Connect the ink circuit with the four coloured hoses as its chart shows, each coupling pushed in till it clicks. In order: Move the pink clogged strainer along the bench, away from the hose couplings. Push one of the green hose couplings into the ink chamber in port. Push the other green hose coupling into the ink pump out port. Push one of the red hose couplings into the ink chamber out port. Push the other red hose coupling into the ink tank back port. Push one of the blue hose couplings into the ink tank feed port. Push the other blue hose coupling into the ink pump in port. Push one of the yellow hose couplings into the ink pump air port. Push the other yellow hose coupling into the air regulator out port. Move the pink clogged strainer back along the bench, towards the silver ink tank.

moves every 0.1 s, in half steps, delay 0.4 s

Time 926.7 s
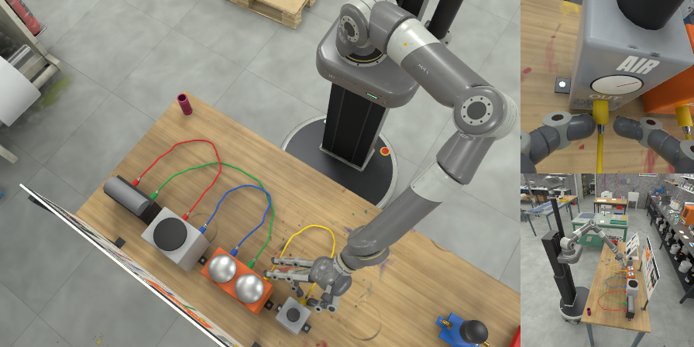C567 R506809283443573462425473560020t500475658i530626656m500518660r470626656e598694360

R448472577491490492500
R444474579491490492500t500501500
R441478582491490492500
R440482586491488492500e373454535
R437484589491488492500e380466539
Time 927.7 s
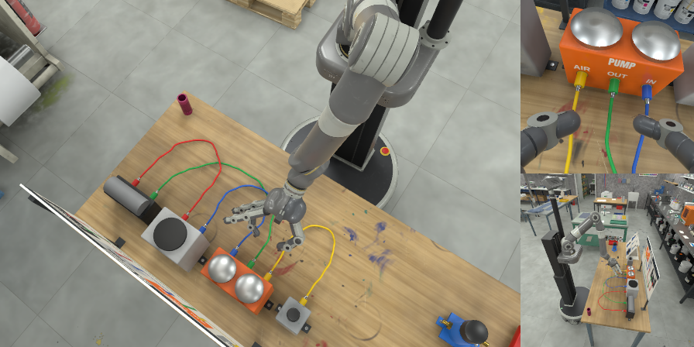C567 R480794323459571443413490549056t500459664i530625657m500538666r470625656e539651369

R442500593496492499500e415510542
R443502594496492502500e420516540
R445502596496492502500e424520542
R446504594496492502500e428522543
R446506594497494503500e431524545
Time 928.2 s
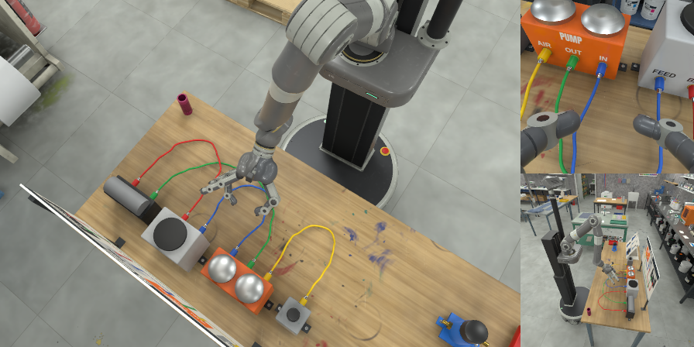C567 R464791347467568435409495541056t500459664i530625657m500538666r470625656e513648381

R449506594499494501500e437522548
R450504593499494501500e441524549
R449504594497496503500e444528549
R449506594499496501500e446528550
R450506593499496501500e451526553
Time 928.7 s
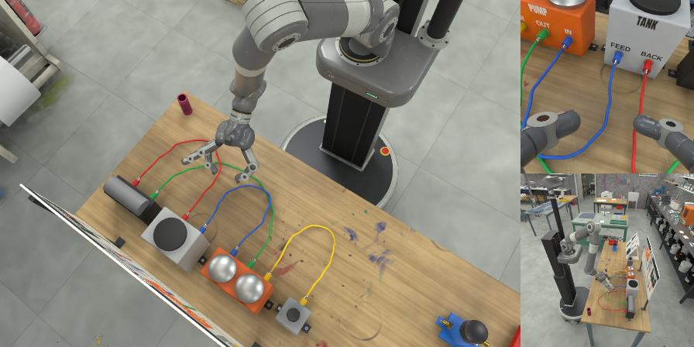C567 R449792373471566430406494534056t500459664i530625657m500538666r470625656e493654392

R450504593e456528554
R452504594500498500500e458528554
R450502593501496501500e461526557
R452504594e464528560
R452504594500498500500e467530559
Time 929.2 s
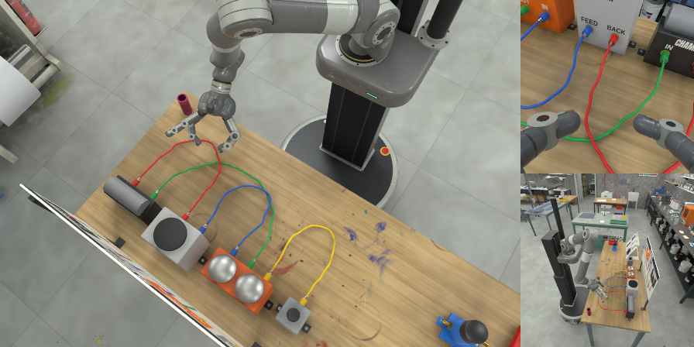C567 R435794399473564428405493530056t500459664i530625657m500538666r470625656e477661407

R450504593e470532562
R452504591e474532563
R456502587500500500500e477532560
R459502577
R469502558501500501500
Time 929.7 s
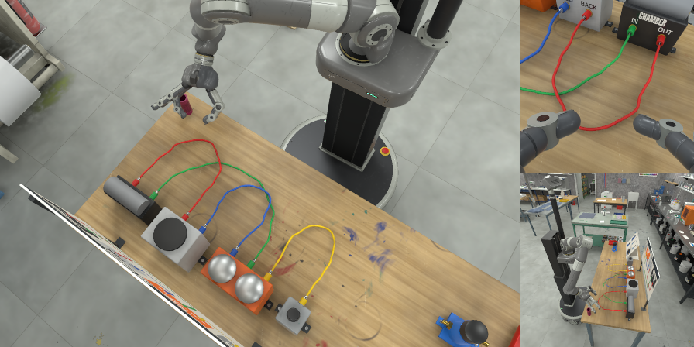C567 R422795425475564427404493527056t500459664i530625657m500538666r470625656e467669423

R480500539
R492500517
R497500503500500500500
hold
hold
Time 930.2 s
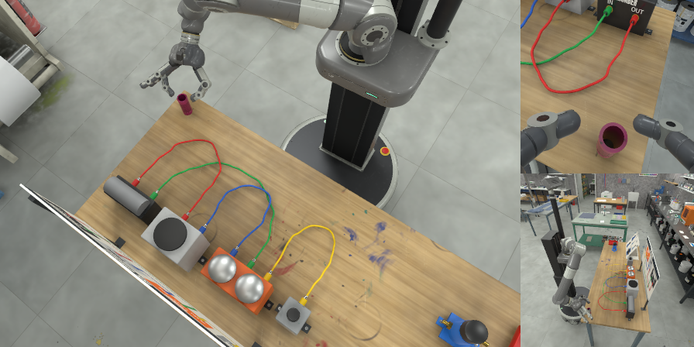C567 R411795445475564427404493526056t500459664i530625657m500538666r470625656e461677438

R494516497
R488536495
R490548496
R496548499
R501542501e490536499
